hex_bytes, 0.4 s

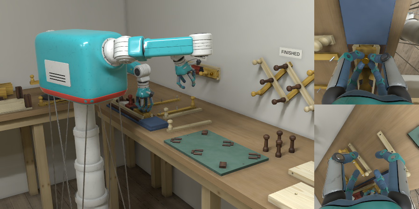R 146 457 1910, 33 88 34, -76 46 -46, 55, tips 0 -34 123, 35 0 123, 0 35 123, -34 0 123. L -87 613 1969, 2 100 1, -24 2 -97, 15, tips 0 13 122, 17 0 123, 0 -16 123, -12 0 122. Base. Camera 1519, -1 29 96, 100 3 0

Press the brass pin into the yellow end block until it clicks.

8008008008008008008F28008008008008008008008008008008008007CF7FD63D8308D87FBA628008BD81089D80080880075F802728800811800800800
